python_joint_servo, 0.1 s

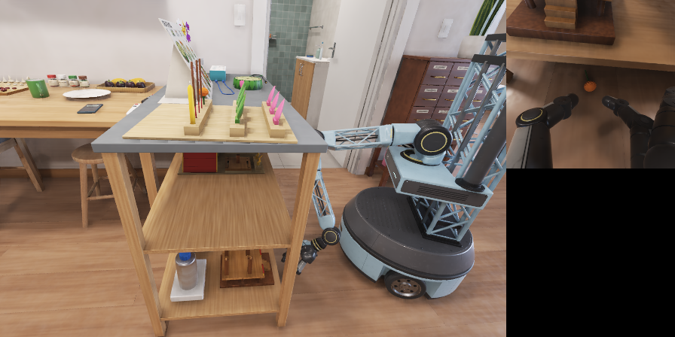R joints -1 98 34 110 8 -69 43, 556 358 76, 65 28 -71, 42 -90 3, 41, tips 0 -33 175, 30 124 157, 0 31 177, -30 124 157. Torso joints 86. Base. Camera 498 1190 1072, 26 -83 -48, -94 -32 5
arm.servo_j([-0.025, 1.703, 0.590, 1.926, 0.133, -1.206, 0.753])
arm.gripper.move(0.041)
arm.move_thumb(0.000, -0.033, 0.175)
arm.move_index(0.030, 0.124, 0.157)
arm.move_middle(0.000, 0.031, 0.177)
arm.move_ring(-0.030, 0.124, 0.157)
torso.move(0.086)
base.move(0.000, 0.000, 0.000)

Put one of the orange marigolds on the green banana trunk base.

arm.servo_j([-0.033, 1.719, 0.582, 1.864, 0.118, -1.153, 0.748])
arm.gripper.move(0.040)
arm.move_thumb(0.000, -0.033, 0.176)
arm.move_index(0.030, 0.125, 0.156)
arm.move_middle(0.000, 0.032, 0.178)
arm.move_ring(-0.030, 0.125, 0.156)
